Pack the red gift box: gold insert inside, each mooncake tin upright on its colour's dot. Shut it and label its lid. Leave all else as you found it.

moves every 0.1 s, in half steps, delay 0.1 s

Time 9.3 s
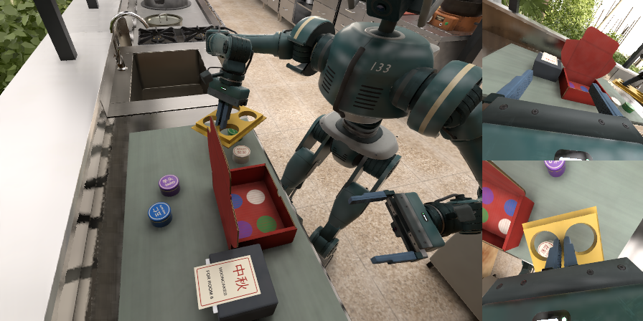C545 R494614401481594471416500555007e481584483 L564610316401507487486480597110e682630357

R592494434500458500500e492494412
R580498422500456500500
R566502410500456498500
R550504402498458498500
R538508396498460500500
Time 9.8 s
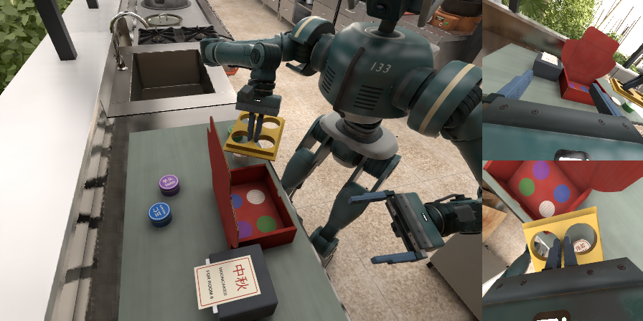C545 R515613381494594467402500519007e481584458 L564611316401507487486480597110e682630357

R530510394498462500500
R526512392500462500500
R522510398498464500500
R520510408498466500500
R514508428498474500500
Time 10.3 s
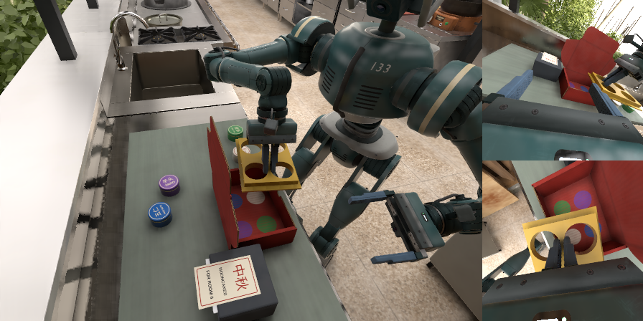C545 R523616354505594467401500484007e489585436 L564611316401507487486480597110e682630357

R510506448498482500500
R504502474
hold
R498498500500500500500
hold
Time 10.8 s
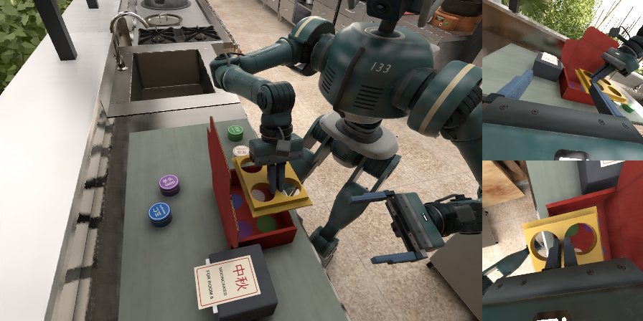C545 R525617345509594467404500473007e492585431 L564610316401507487486480597110e682630357

hold
hold
hold
R484504488
R468508476
R456510466
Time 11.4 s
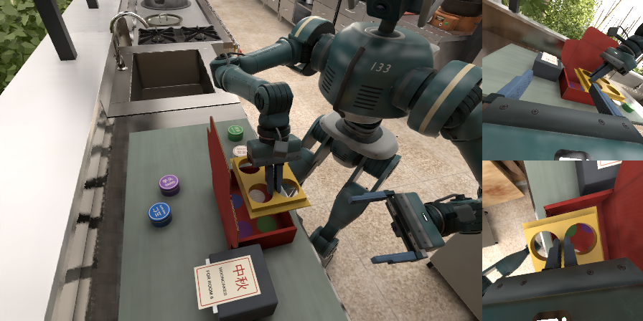C545 R522617343509594467404500473007e493585430 L564610316401507487486480597110e682630357

R452512464500498500500
R460514470
R474516480
R488522490
R496528498
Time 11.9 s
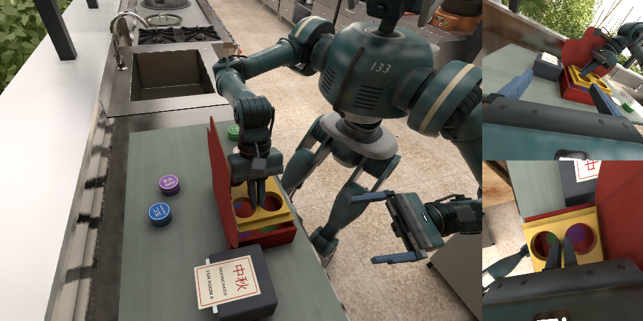C545 R514622336510594468404500473007e495586427 L564610316401507487486480597110e682630357

R500534500
R500536500
R500542500
R502546502
R502544502
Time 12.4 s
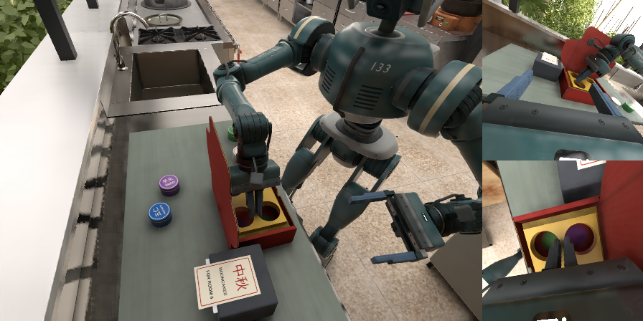C545 R514632336509594467404500472007e495591428 L564611316401507487486480597110e682630357

R500536500
R500530500
R500524500500500500515
R500514500
R500504500
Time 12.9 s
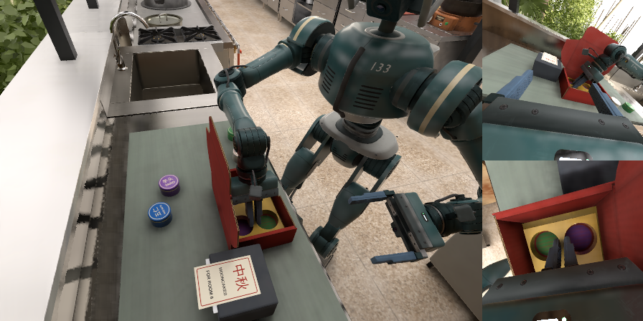C545 R514639336509594467404500472017e495595428 L564611316401507487486480597110e682630357

hold
hold
hold
R500476500
R498452500
R498426500
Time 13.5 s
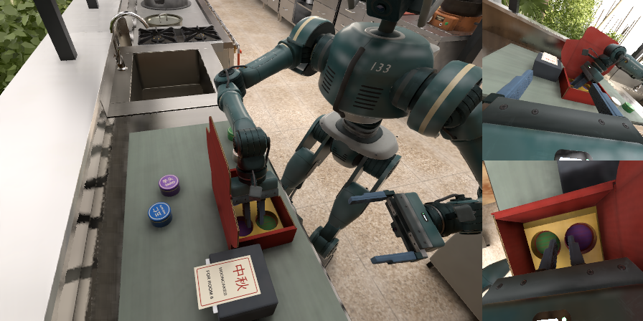C545 R514636336509594467404500473022e495592428 L564611316401507487486480597110e682630357

R498416502
R498410514500504500500
R494418534500508500500
R488434566500514500500
R484452592498518500500
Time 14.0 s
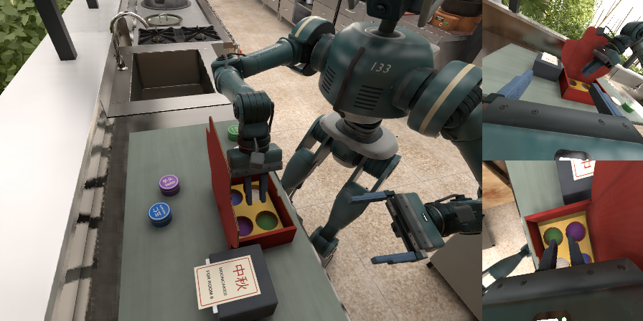C545 R513615341508594466403500476022e491582433 L564611316401507487486480597110e682630357

R480460606498520500500
R476462608498522500500
R476464608498522500500
R474468608500522498500
R470468606500520498500
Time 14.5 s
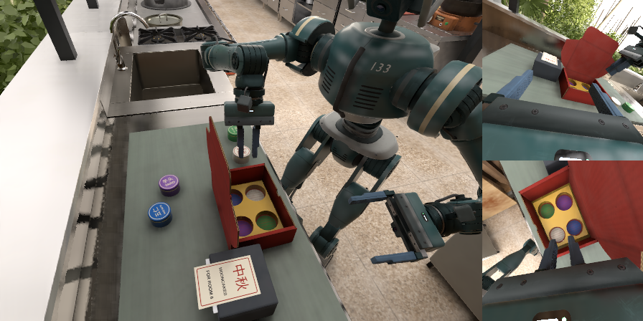C545 R507604368501593463400499495022e481580458 L564611316401507487486480597110e682630357

R468468606500520500500
R466470608500522500500
R466470606500522500500
R468472602498520500500
R472474592498518500500
